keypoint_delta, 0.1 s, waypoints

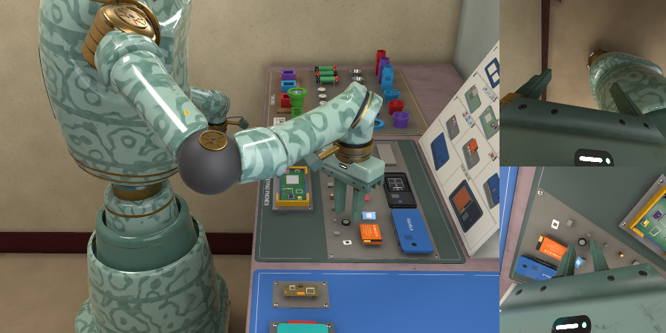R 163 602 838, -1 100 -1, -67 0 74, 28. L -129 863 1463, -1 100 -1, -3 -1 -100, 110. Base. Camera 1433, -2 51 86, 100 4 0

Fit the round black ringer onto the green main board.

R500516499500499500500499500 L500500500500499500500500500 B500500500
